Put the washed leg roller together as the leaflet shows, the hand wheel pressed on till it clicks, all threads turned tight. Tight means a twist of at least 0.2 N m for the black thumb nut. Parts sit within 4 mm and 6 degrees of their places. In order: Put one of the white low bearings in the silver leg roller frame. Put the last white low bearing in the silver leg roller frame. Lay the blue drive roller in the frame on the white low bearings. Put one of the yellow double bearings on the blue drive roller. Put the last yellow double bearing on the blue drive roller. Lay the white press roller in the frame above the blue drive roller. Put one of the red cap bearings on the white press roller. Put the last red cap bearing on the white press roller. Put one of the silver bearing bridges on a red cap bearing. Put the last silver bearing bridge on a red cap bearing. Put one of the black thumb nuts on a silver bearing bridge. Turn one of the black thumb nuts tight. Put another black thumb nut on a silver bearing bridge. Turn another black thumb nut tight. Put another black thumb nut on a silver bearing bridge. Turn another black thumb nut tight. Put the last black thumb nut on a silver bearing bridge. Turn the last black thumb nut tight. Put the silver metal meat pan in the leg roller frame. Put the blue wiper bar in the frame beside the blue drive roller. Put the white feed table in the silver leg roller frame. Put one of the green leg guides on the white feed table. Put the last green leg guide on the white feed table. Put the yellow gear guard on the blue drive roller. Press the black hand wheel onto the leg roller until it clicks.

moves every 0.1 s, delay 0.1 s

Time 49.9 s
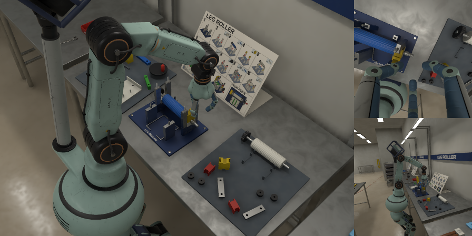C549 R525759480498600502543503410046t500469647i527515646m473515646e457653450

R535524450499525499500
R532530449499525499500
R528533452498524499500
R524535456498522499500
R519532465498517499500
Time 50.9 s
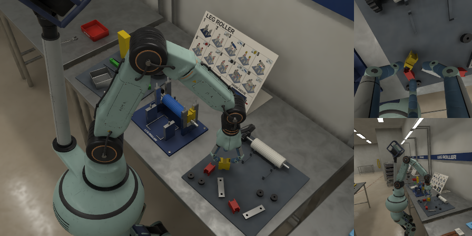C549 R545782448500600500488500401046t500469647i527515646m473515646e481660449

hold
R500509500
R500517501
R500521501
R500521500
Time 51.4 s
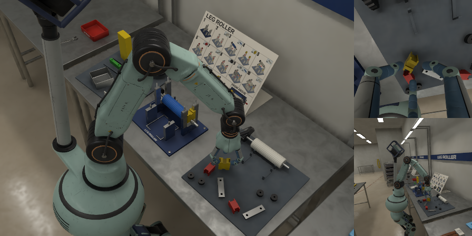C549 R545788448499600500488500401046t500469647i527515646m473515646e485662449

R500516500
R500511500
R500506500
hold
hold
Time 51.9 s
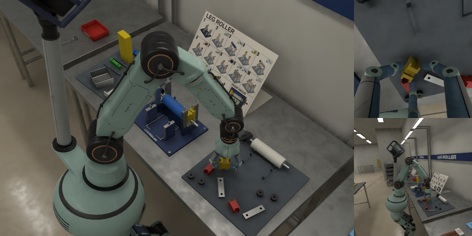C549 R545794448500600500488500401046t500469647i527515646m473515646e488665449

Rt500506500i495497500m505498500
Rt500502500i499499500m501500500
Rt500505498i494497498m506497498
Rt500505500i496498500m504498500
Rt500504501m503498501
Rt500498501i498499501m502499501
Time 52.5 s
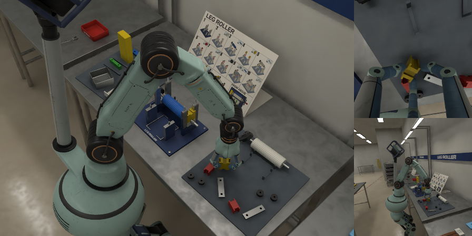C549 R545794448500600500488500401034t500475647i521513646m478513646e488664449

Ri501500500m503498500
Rt500501500i500499500m502498500
Rt500506498i496497498m504497498
Rt500509497i493496497m506496497
hold
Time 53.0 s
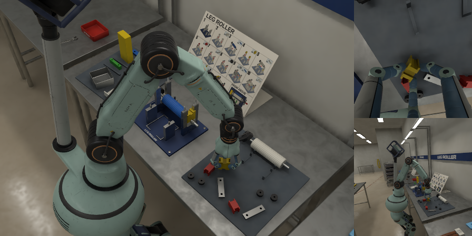C549 R545794448500600500488500401030t500476646i519512646m481512646e488664449

Rt500506498
hold
hold
R499488500500499500500
R498475502
R494462510500497500500
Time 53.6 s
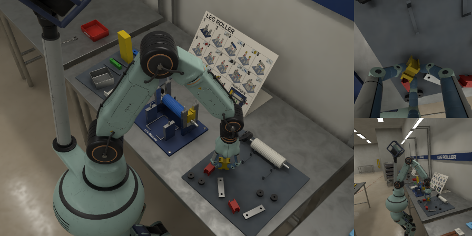C549 R545790448500600500489500401028t500476646i518512645m482512645e484662449

R489454519500494500500
R483452528500492500500
R479456534500491501500
R476459539501489501500
R474464542501488501500
